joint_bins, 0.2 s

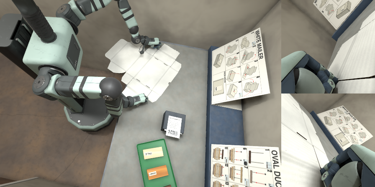R joints 112 6 -10 118 -60 56 -62, 513 -144 820, 44 16 -88, 83 31 47, 0, tips 18 37 67, 14 43 105, 5 36 62, -8 34 55. L joints 112 27 17 101 4 55 -23, 615 271 821, 49 8 -87, -85 -16 -50, 0, tips 18 -36 68, 16 -35 103, 5 -36 63, -9 -34 56. Torso joints 678. Base. Camera 448 -486 1744, 4 38 -92, 100 2 5

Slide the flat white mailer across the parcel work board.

123 143 122 141 91 106 75 0 128 128 128 129 125 127 128 128 128 128 128 128 122 119 137 110 135 116 128 0 128 128 128 127 127 128 128 128 128 128 128 128 126 128 128 128
